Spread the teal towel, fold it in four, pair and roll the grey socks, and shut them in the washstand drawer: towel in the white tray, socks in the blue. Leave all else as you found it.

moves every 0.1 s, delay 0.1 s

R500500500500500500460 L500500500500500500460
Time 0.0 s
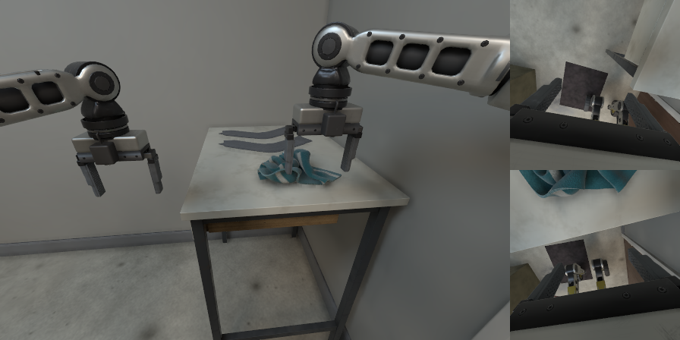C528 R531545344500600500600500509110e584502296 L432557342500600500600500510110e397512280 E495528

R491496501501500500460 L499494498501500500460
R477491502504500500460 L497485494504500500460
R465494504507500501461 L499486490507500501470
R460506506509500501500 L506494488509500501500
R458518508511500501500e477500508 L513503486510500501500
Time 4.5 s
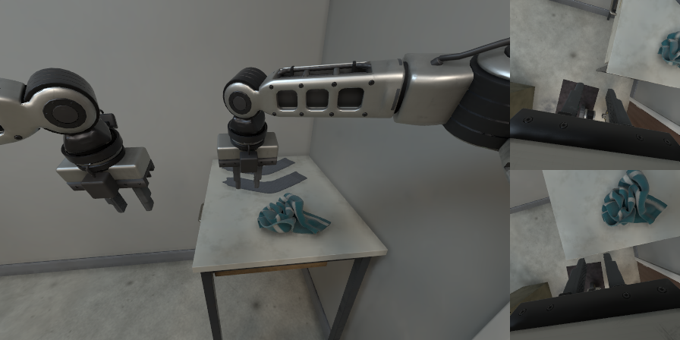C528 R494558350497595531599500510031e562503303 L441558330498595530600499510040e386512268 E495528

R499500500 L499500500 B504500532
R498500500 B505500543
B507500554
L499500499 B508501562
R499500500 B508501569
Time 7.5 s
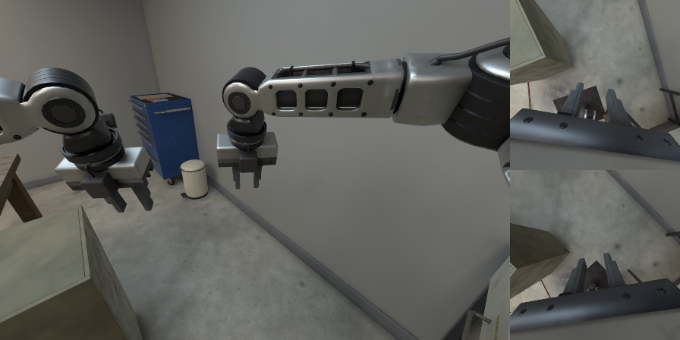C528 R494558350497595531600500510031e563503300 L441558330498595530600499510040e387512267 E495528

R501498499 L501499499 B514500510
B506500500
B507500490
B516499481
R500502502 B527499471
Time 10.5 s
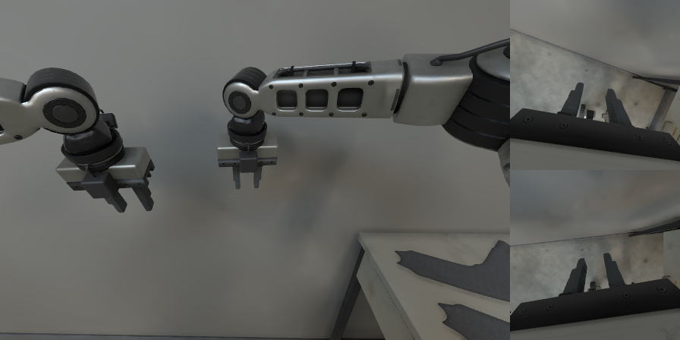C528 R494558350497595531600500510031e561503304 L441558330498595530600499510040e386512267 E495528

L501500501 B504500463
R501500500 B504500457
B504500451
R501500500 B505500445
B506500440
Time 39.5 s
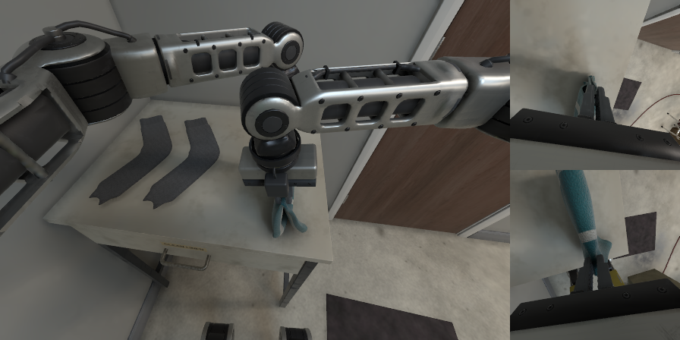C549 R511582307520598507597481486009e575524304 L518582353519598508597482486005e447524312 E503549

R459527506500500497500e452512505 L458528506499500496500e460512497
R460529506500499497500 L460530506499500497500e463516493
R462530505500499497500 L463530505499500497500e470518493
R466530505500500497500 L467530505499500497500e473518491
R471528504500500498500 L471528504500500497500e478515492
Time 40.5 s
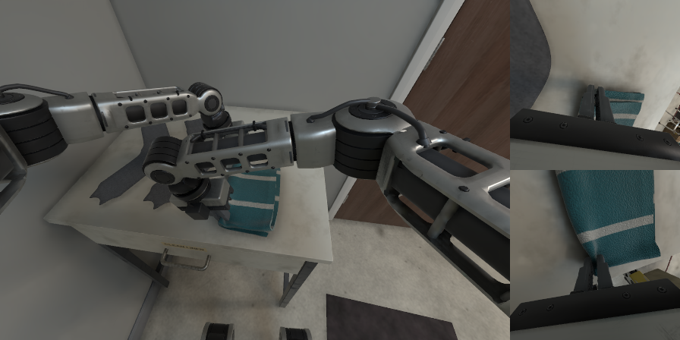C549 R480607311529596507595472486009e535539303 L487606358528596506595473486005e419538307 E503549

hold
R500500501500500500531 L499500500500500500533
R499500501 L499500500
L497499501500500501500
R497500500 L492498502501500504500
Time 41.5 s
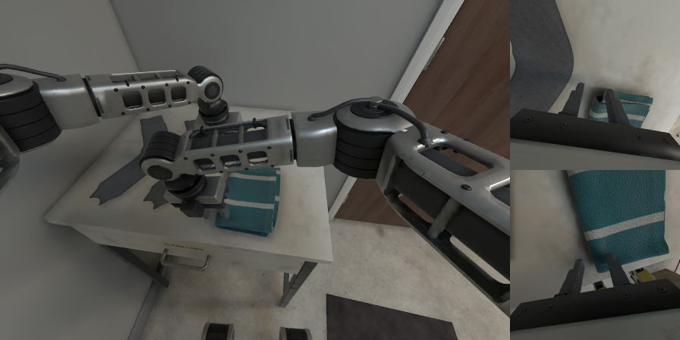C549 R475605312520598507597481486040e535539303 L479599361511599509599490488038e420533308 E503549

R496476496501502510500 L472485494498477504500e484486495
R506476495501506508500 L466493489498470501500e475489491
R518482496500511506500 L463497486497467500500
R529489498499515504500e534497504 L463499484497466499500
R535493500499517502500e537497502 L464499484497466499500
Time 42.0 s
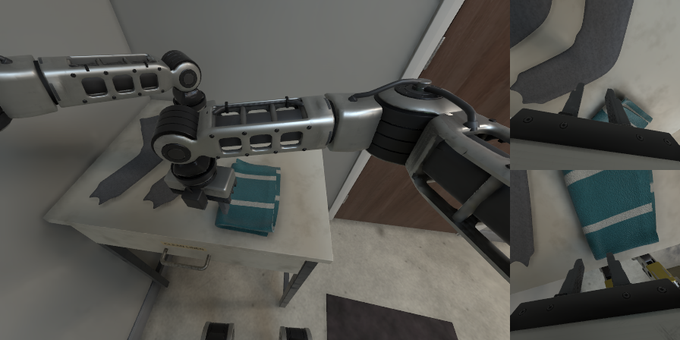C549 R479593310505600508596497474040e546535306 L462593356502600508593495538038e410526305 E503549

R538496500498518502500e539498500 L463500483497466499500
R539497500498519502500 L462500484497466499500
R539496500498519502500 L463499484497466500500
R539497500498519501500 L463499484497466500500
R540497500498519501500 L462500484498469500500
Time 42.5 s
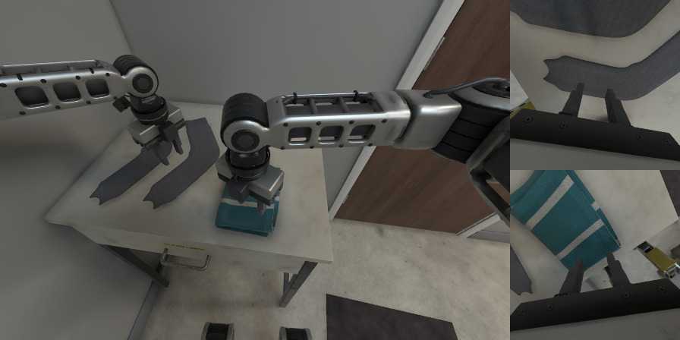C549 R499591310503600504582500443040e568534305 L442593347500600503551497586038e395525294 E503549

R539496500498519501500 L460504485498477500500
R539496500499518501500 L458508487499486502500
R539497501499518502500 L454513489501498504500
R539497502500518502500e538495480 L451516491502509506500e484500475
R539496503502518501500 L451518492502514506500
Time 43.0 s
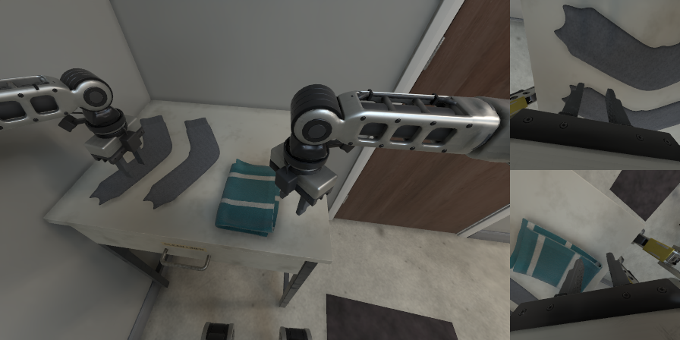C549 R521589310500600501557501418040e590535297 L419597340495600502527499596038e383527281 E503549

R539496504504517500500 L456518493501514506500
R539497505505517500500 L466519494501511505500
R540497506506517500500 L478519496501508503500
R540496506506517500500 L489519498
R534496505505515500500 L496517500
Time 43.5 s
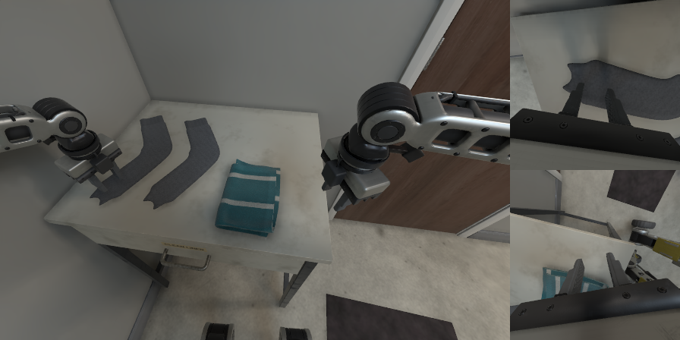C549 R542587313501600510527509404040e608533284 L400608337488599506546500589038e377529272 E503549

R519498503503508500500 L500510501
R506500501
R500500501500500499500
hold
hold
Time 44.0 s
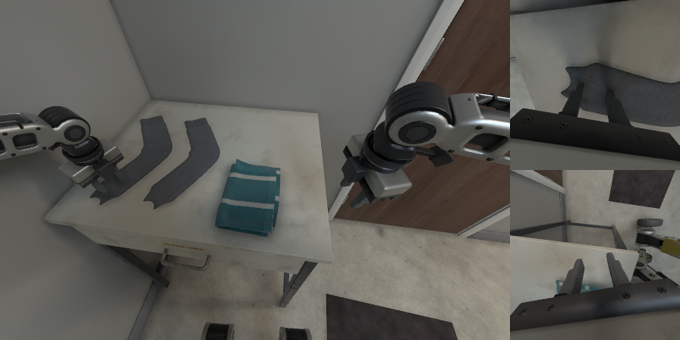C549 R550587314502599514517513402040e614532277 L400611337488599506546500589038e378530273 E503549

L500502500500500500490
L500502501500500500490
L501502501500500500490
L501502501500500500490
L500502501500500500490
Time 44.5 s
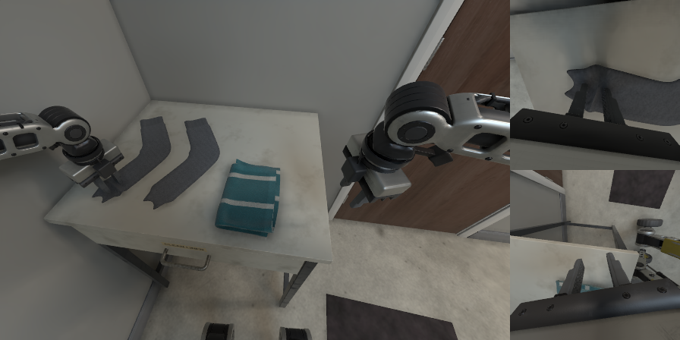C549 R549587314502599513517513402040e614532277 L400611337488599507546500589018e378530273 E503549

L500500501500500500491
L501490503500500500492
L501481505
L501484504500500500495
hold
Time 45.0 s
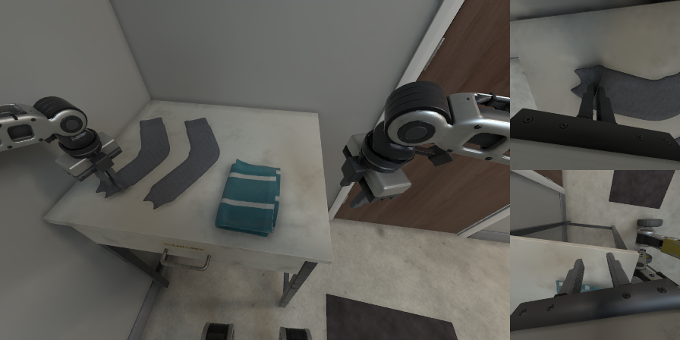C549 R549587314502599513517513402040e614532277 L400606339488599507547499588003e378529273 E503549

L500499500
hold
L501495503
L504476520502498497500
L508455538505496494500e508487515
Re500499500 L510445546506496492500e512483519
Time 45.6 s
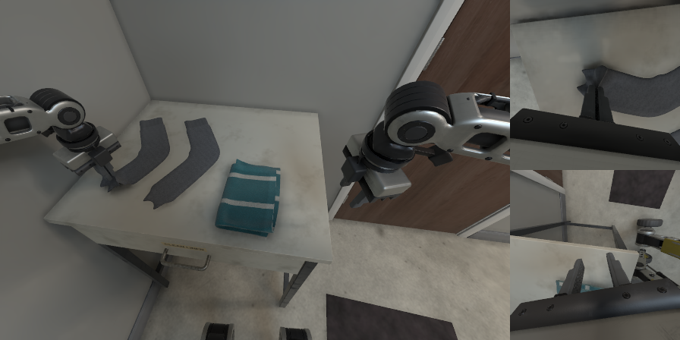C549 R549586314502599513517513402040e614532277 L401601342490599508546498589003e379528274 E503549

L511443547507496492500
L510445548509495493500
L510446551512494493500
L509449555515494492500
L509451559518493492500
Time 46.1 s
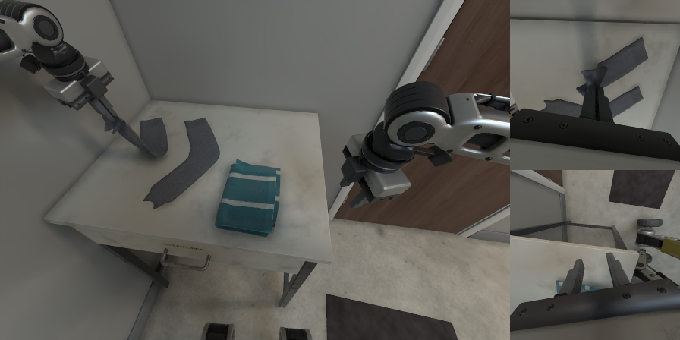C549 R549587314502599513517513402040e614532277 L407568371504597525534475590003e389519288 E503549

L508453560520491493500e525488523
L508452561521491493500e529486522
L509452559522492493500
L511454555522493494500
L515459547521494495500
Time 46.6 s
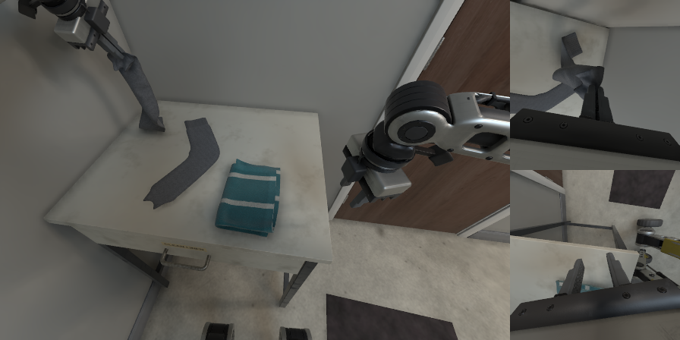C549 R549586314502599513517513402040e614532277 L411544400510582556518443580003e402514299 E503549

L520462540520496496500
L525470531517498497500
L530479522513500499500
L534490514507500499500
L537499509503500500500
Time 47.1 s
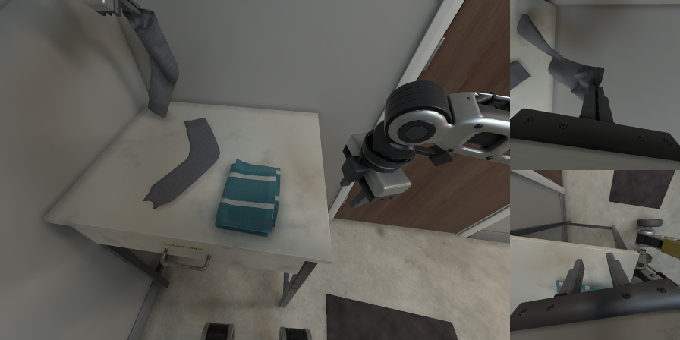C549 R549586314502599513517513402040e614532277 L423526419512560579509420559003e416511306 E503549

L538505506
L537509503499500500500e516498506
L531516500496500500500
L524522495493500501500
L518527487488499501500
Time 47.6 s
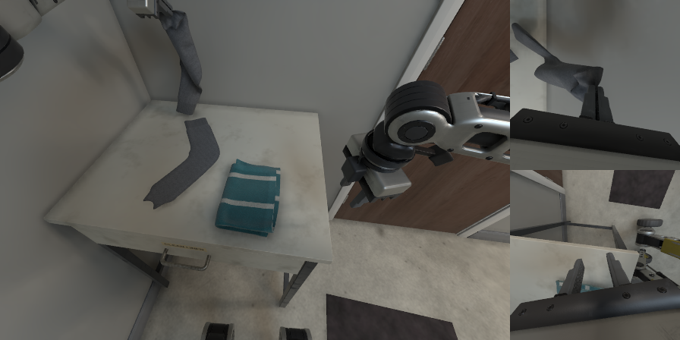C549 R549586314502599513517513402040e614532277 L442529422512560579509420559003e425511309 E503549

L515528479483499501500
L516525471480499501500
L519523464479499502500
L520524458479502504500
L520527453480505505500e489498496
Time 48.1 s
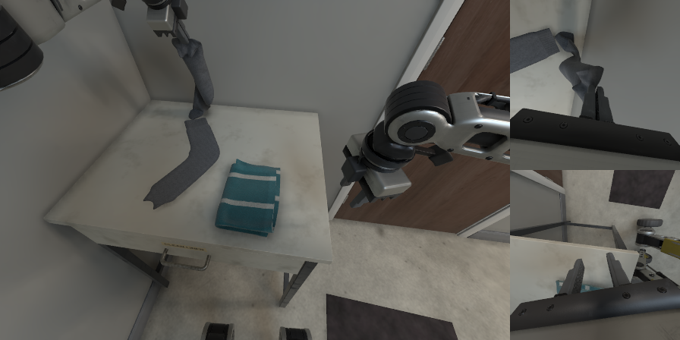C549 R549586314502599513517513402040e614532277 L452543409509581558509442581003e428512309 E503549

L520530449482508505500e482500495
L519532446484510506500e480503495
L513534446486511506500e478507494
L504537448488511505500e475510493
L492539452490512504500e470511489
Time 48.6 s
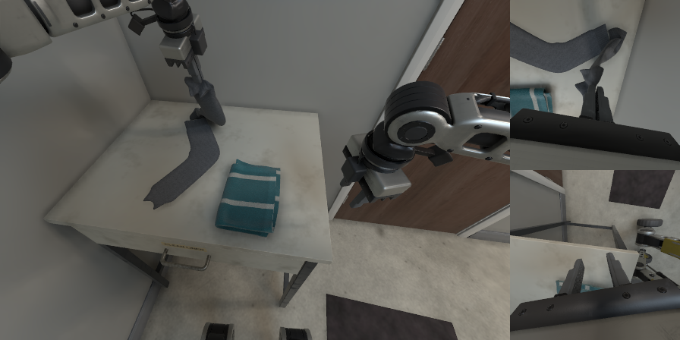C549 R549587314502599513517513402040e614532277 L462559382505595530527470592002e419513307 E503549

L483540454492513504500
L477542455493514503500
L475542456494513503500
L474540457494511504500
L474537458495508505500
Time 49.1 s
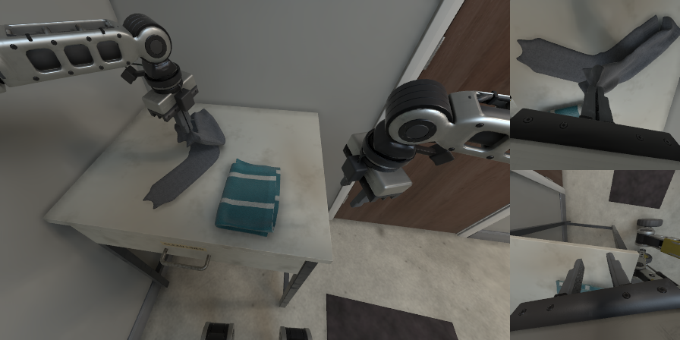C549 R549586314502599513517513402040e614532277 L453581357503599515549486586002e401520299 E503549

L473534459496503505500
L473531461497499506500e480506481
L475528466498497507500
L480526474498497506500
R500501500 L489526486498498504500
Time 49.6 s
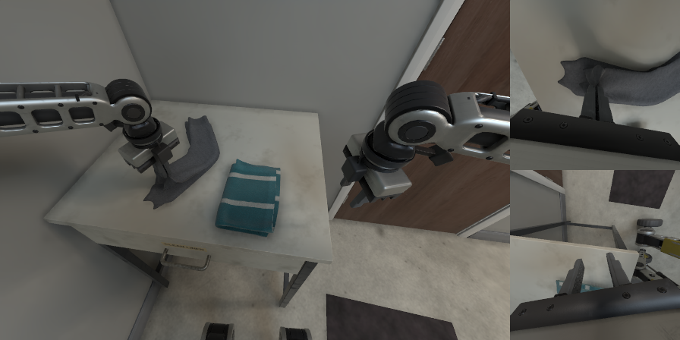C549 R550586314502599513517513402040e614532277 L439599336493599509554496584002e389526288 E503549

L496523497499499503500
L500514502
hold
hold
hold
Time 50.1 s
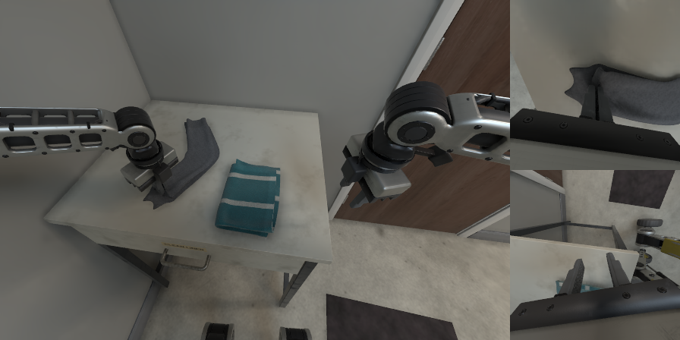C549 R549587314502599513517513402040e614532277 L436609333488599507552500585002e389529288 E503549

L498498497500500500540
L496496493500500499540
L495494490500500495540
L496494488499500492540
L497499488499500490500
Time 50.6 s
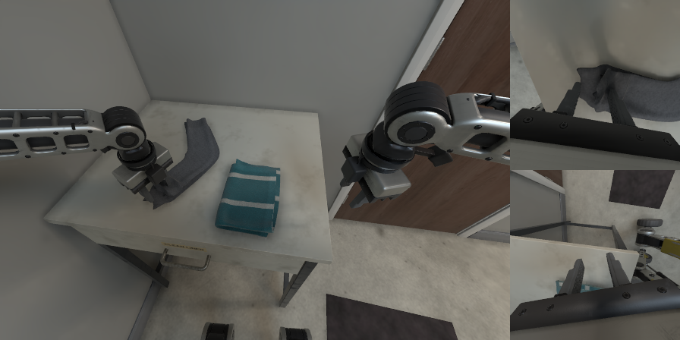C549 R549587314502599513517513402040e614532277 L435607330493599507552498585062e386529285 E503549

L498505490499500490500
L499511494499500494500
L500514498
L500510500
L500504500
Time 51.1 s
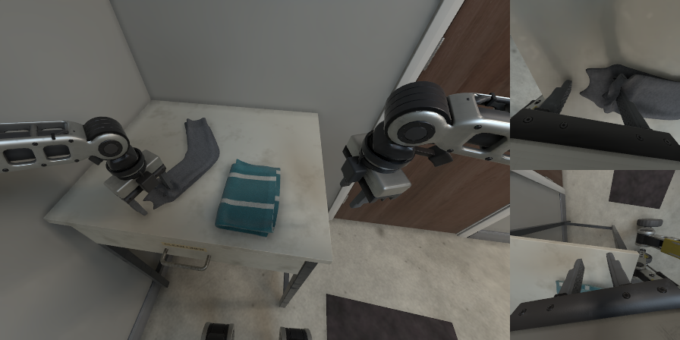C549 R549587314502599513517513402040e614532277 L434611326504600506552493585078e381530278 E503549

hold
hold
L500502499500500500460
L500502499500500500460
L499502498499500500460
L499503497499500501462
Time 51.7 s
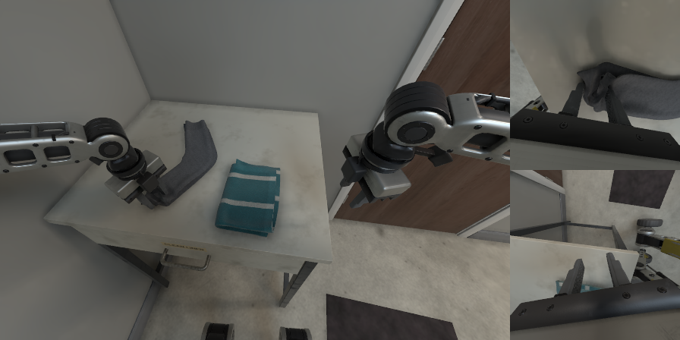C549 R549587314502599513517513402040e614532277 L434610326504600507552492585038e381530278 E503549

L499503497
L499502496
L498495495
L498488494
L499489497
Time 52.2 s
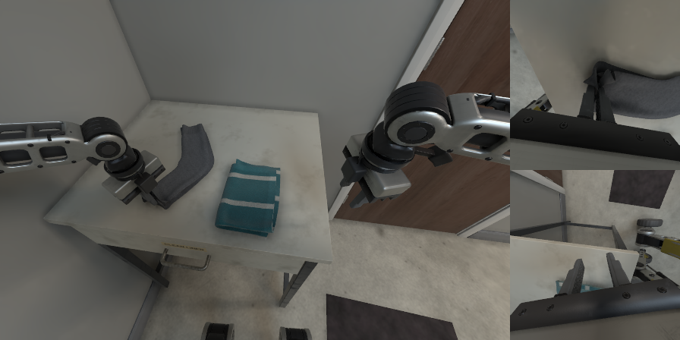C549 R549587314502599513517513402040e614532277 L434609325503600506552493585006e381530277 E503549

hold
hold
L500500500
Le500495501 B499500500
B490500500
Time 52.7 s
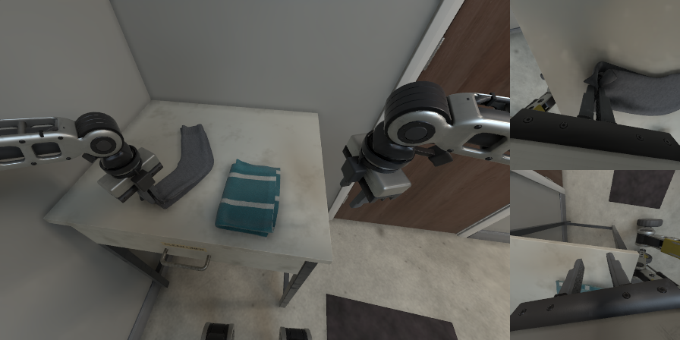C549 R549587314502599513517513402040e614532277 L434607324503600506552493585006e380529276 E503549

B475500500
B461500500
B452500500
B451500500
B459500500
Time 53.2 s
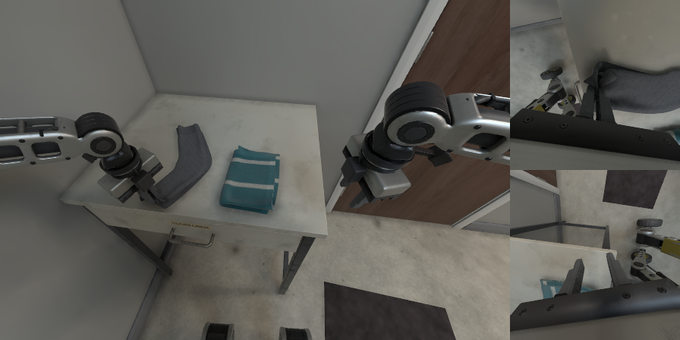C549 R549587314502599513517513402040e614532280 L434607324503600506552493585006e380528280 E503549

B474500500
hold
hold
hold
hold
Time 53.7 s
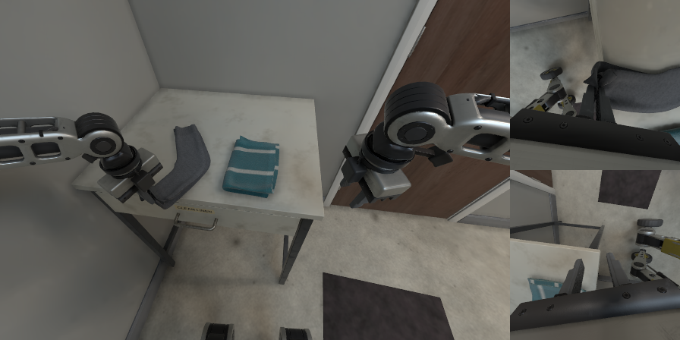C549 R549587314502599513517513402040e614532276 L434607324503600506552493585006e380528276 E503549

hold
hold
L492496488499503500500
L486491477498505501500
L492489485492503505500
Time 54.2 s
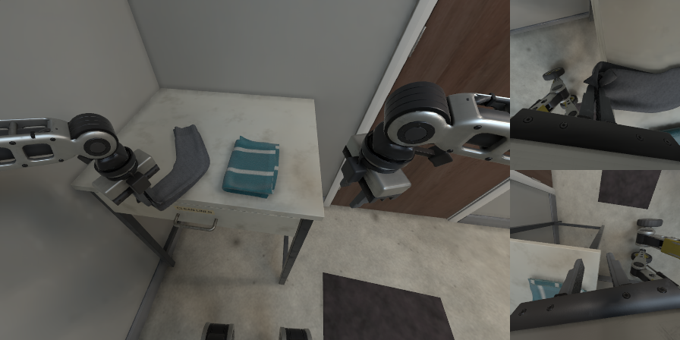C549 R549587314502599513517513402040e614532277 L432606321503600505555494583006e379528275 E503549

L502490500485500510500
L510490513481498513500
L513492518479497514500
L514496521478497514500
L515500523479497513500
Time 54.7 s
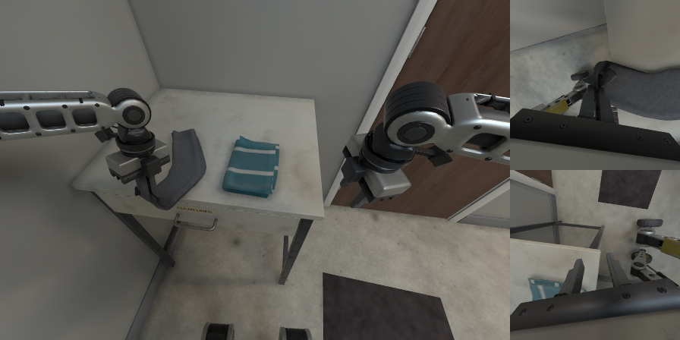C549 R549587314502599513517513402040e614532277 L434601324484595474551530580006e389526289 E503549

L514505522481497512500
L512508520484498510500
L507507512491499506500
hold
hold
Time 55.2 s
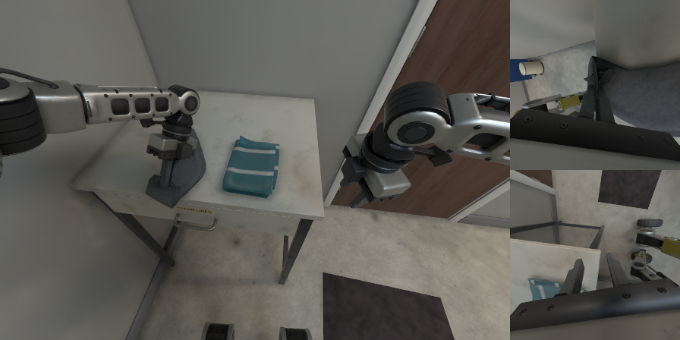C549 R549587314502599513517513402040e614532277 L440603333471581449541559569005e416533307 E503549

hold
hold
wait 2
L500500501
hold
hold
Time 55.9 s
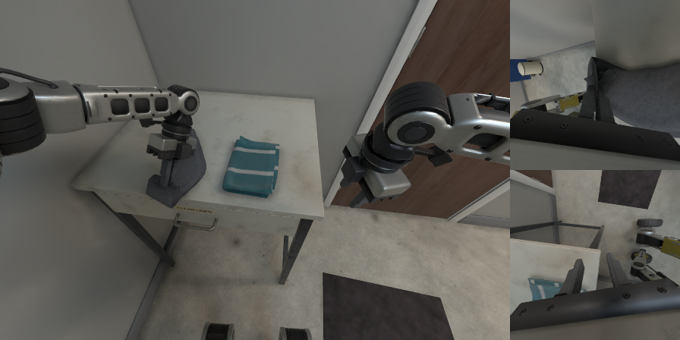C549 R549587314502599513517513402040e614532277 L440603333471581449541559570005e416533307 E503549

hold
L500499501500500500540
L501499502500500500540e503495501
L504497506504500498540e499493500
L506495511510500495500
L507490513518500490500
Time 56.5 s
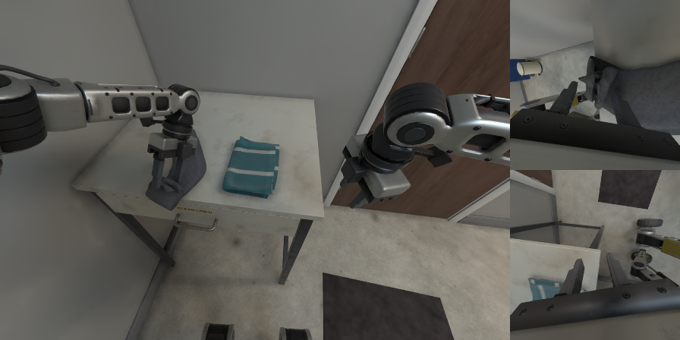C549 R549587314502599513517513402040e614532277 L441603334472582451541557571066e417532307 E503549

L507485513524500486500
L503482507528500483500
L499483500529501482500
L495489493529502482500
L493495487529503482500
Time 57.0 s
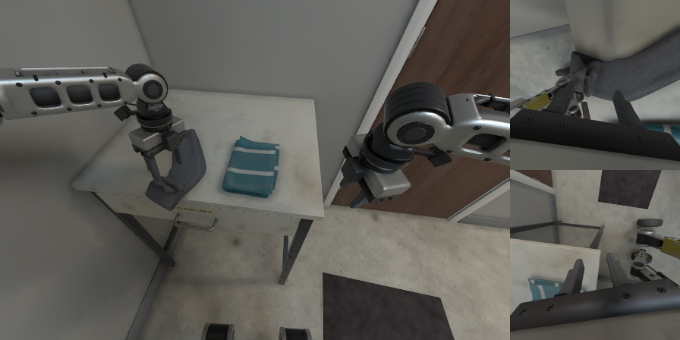C549 R549587314502599513517513402040e614532277 L443595339496600493551508586066e395525294 E503549

L491501483528503482500
L489505481527503482500
L487514479524502484500
L487521479520501487500
L493524488514501491500
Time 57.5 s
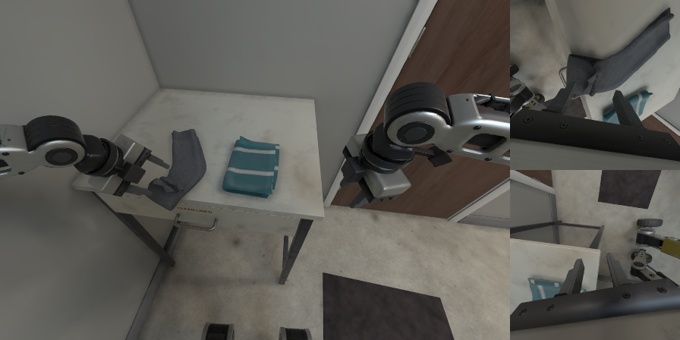C549 R549587314502599513517513402040e614532277 L437597330527587542547450573066e372529260 E503549

L500524498508501494500
L505523508
L508520512501500499500
L506511509
L502504503
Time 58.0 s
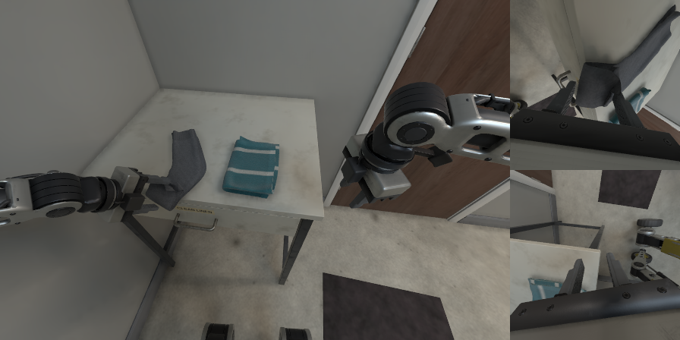C549 R549587314502599513517513402040e614532277 L437609330536577553542436564066e372532257 E503549

hold
hold
hold
hold
L500499501500500500460
L501499501500500500460
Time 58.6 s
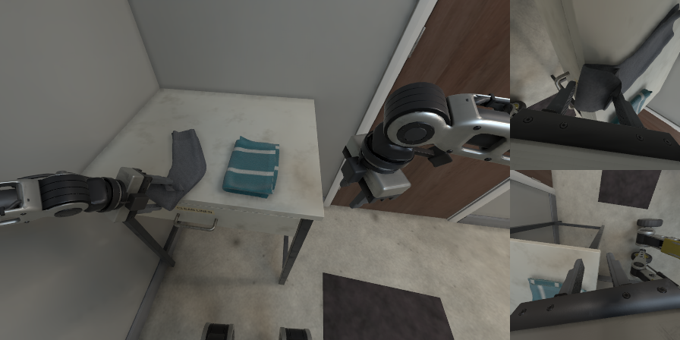C549 R549587314502599513517513402040e614532277 L438610330536577553542436564065e372533258 E503549

L501500501500500500490
L501500501500500500490
L501500502500500500490
L500499500499500501490
L497492495491500506490e500491505
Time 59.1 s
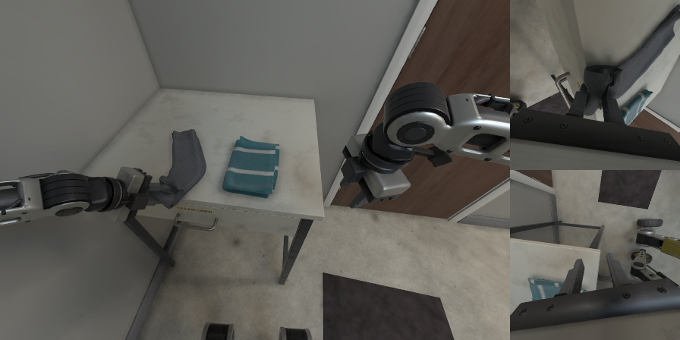C549 R550587314502599513517513402040e614532277 L438610331535577553542436564028e372533259 E503549

L493485488483500512491
L488488476478500515492
L486492470476501515495
L486494472476500515500
L489494478476499516500
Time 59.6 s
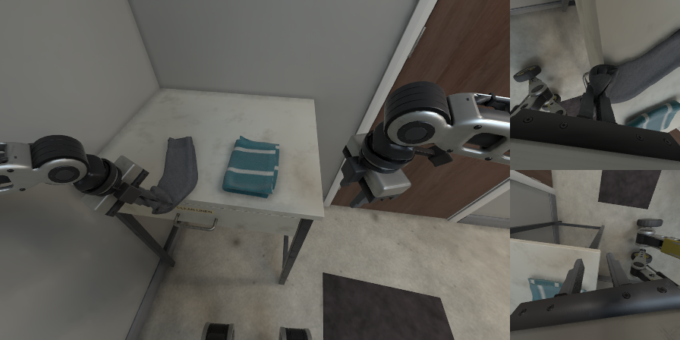C549 R549587314502599513517513402040e614532277 L433605320515596523553473580007e373528262 E503549

L497490493475496516500
L506486509475494515500
Re500500500 L512486520476493514500e542491561
L514488526477492513500e550492558
L514494528478492512500e552502550
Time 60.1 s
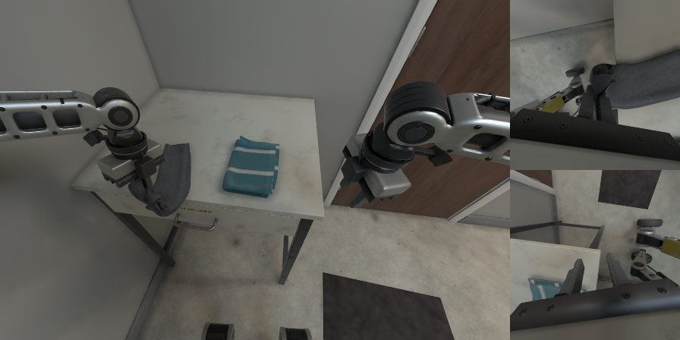C549 R549587314502599513517513402040e614532277 L434599322489597478546525585007e386525285 E503549

L513502528480492510500e555510542
L511509525483494508500
L509514522486497507500
L505513514491499504500
L502506506
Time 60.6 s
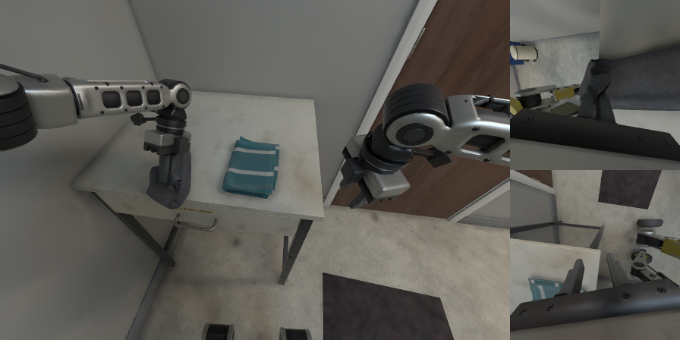C549 R549587314502599513517513402040e614532277 L441602335479581446531558575007e415531306 E503549

hold
hold
hold
L499500501500500501540
L500499503501500500540
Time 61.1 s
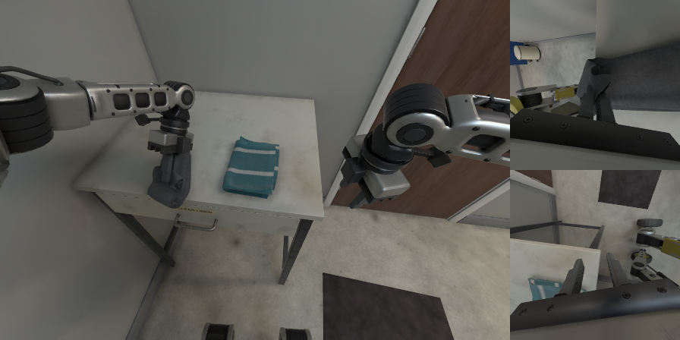C549 R549587314502599513517513402040e614532277 L441603336478581446531559575007e419533308 E503549

L503497507505500498540
L505495512510500496524
L505490514519500493500
L504486513526500490500
L502482507530501487500
